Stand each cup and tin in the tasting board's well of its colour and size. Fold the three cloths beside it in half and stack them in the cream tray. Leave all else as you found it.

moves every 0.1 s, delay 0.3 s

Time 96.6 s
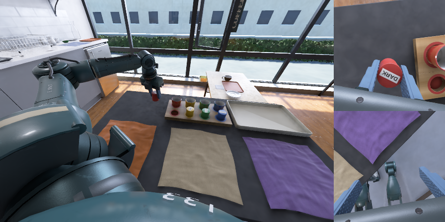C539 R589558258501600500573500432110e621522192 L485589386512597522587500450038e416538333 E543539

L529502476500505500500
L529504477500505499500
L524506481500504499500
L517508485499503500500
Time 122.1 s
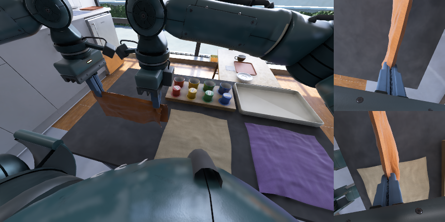C549 R493565309500600500523500597002e566522295 L444565321500600500477500403002e380526285 E514549

B500463501
B500462501
B500463501
B500463501
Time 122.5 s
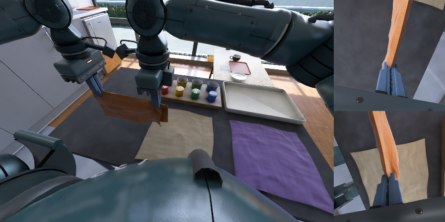C549 R493565309500600500523500597002e566522295 L444565321500600500477500403002e380526286 E514549

B501464501
B501466501
B500468501
B500470501
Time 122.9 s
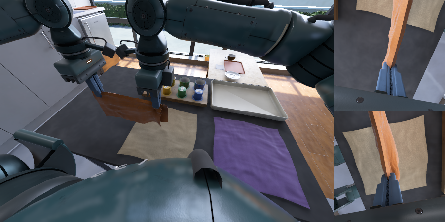C549 R493565309500600500523500597002e566522295 L444565321500600500477500403002e380526286 E514549

B500472501
B500475500
B500478500
B501481500
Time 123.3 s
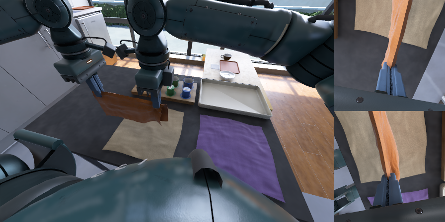C549 R493565309500600500523500597002e566522295 L444565321500600500477500403002e380526286 E514549

B501485501
B500489501
B500492500
B500495500
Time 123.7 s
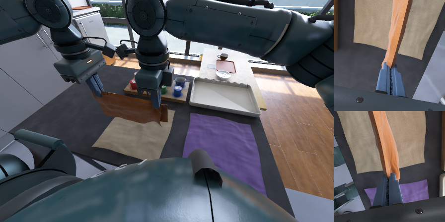C549 R493565309500600500523500597002e566522295 L444565321500600500477500403002e380526286 E514549

hold
hold
hold
hold
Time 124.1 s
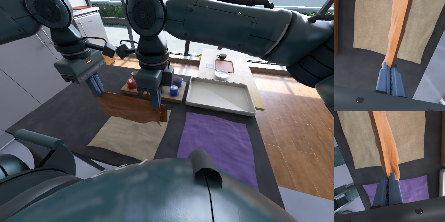C549 R493565309500600500523500597002e566522295 L444565321500600500477500403002e380526286 E514549

hold
hold
R500500500 L500500500
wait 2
R503500499 L503500499
R507499499501500500500 L507499499
R514498498 L513498498501500500500
R521497497502500499500 L520497497502500499500
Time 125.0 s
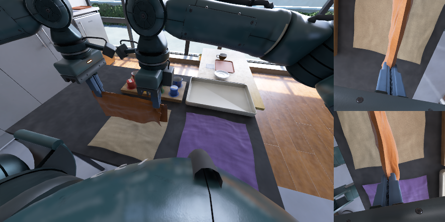C549 R493565309500600500523500597002e566522295 L444565321500600500477500403002e380526286 E514549

R528496497503500499500 L528496497503500499500
R533495498503501499500 L533495498504500499500
R536495499503501499500 L536495498504501499500
R536495499504500499500 L536495499504501499500e524479518
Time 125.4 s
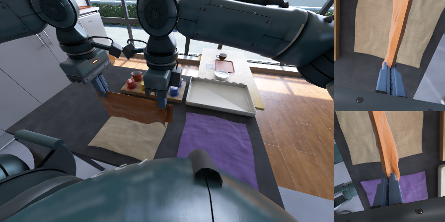C549 R499565309500600502523498597002e572522294 L450564321501600501477502403002e383523289 E514549

R537496500504500498500 L536496501504500499500e526479517
R537496502504501498500 L536496503504500499500e527482517
R536496504504501498500 L536496504504500498500e529484516
R536496506504500498500 L536496506505500498500
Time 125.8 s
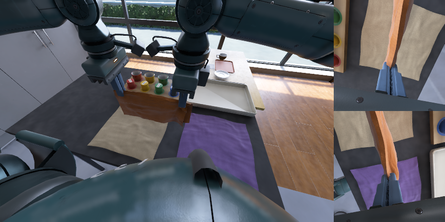C549 R514562308501600508524492597002e586521290 L465562320502600507476508403002e392515297 E514549

R536497508505500498500e528500481 L535497508505500499500
R536498509505500498500e527500480 L535497510505500499500
R535498511505500498500 L535498512506500498500
R534499513505501498500 L534498514506500498500
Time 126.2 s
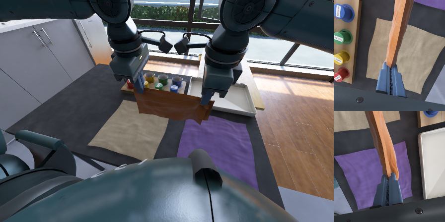C549 R530560310503599514524486596002e599522283 L481560322503599514476514404002e405507305 E514549

R534499515506501498500 L533499516506501498500
R533500517506500498500 L533499518506500498500
R532500519506500498500 L532499519506500498500e530495506
R532500520506500498500 L531500521506500498500e529495504
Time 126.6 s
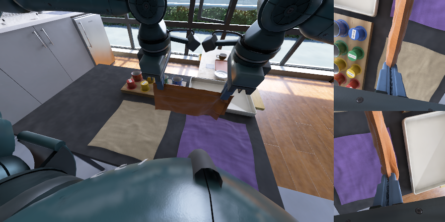C549 R545560315506598521524478595002e610523274 L497560327505598521476522405002e419503310 E514549

R531500520506500498500 L531500522507500499500
R530500521506500498500 L530500523507500499500
R529500523507500498500 L529500524507500498500
R529500524507500498500 L528500525506500498500
